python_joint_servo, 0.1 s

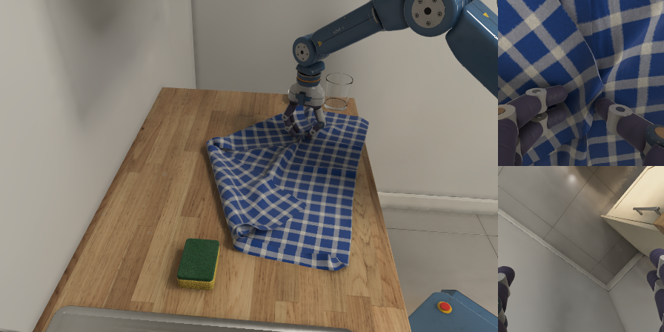R joints 112 4 4 3 -108 -91, 693 -256 228, -2 7 -100, 5 100 7, 126, tips 0 -75 146, 12 74 147, -12 74 147. L joints 127 7 73 -5 -53 19, 640 281 22, 0 0 -100, -93 -36 0, 26, tips 0 22 145, 12 -21 146, -12 -21 146. Torso joints 706. Camera -14 1048 646, 60 -53 -60, -65 -76 2
right.servo_j([1.951, 0.074, 0.070, 0.046, -1.888, -1.582])
right.gripper.move(0.126)
right.move_thumb(0.000, -0.075, 0.146)
right.move_index(0.012, 0.074, 0.147)
right.move_middle(-0.012, 0.074, 0.147)
left.servo_j([2.224, 0.129, 1.272, -0.092, -0.929, 0.323])
left.gripper.move(0.026)
left.move_thumb(0.000, 0.022, 0.145)
left.move_index(0.012, -0.021, 0.146)
left.move_middle(-0.012, -0.021, 0.146)
torso.move(0.706)

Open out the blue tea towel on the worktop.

right.servo_j([1.966, 0.074, 0.101, 0.045, -1.873, -1.582])
left.servo_j([2.230, 0.129, 1.275, -0.092, -0.932, 0.323])
left.move_thumb(0.000, 0.023, 0.145)
left.move_index(0.012, -0.022, 0.146)
left.move_middle(-0.012, -0.022, 0.147)
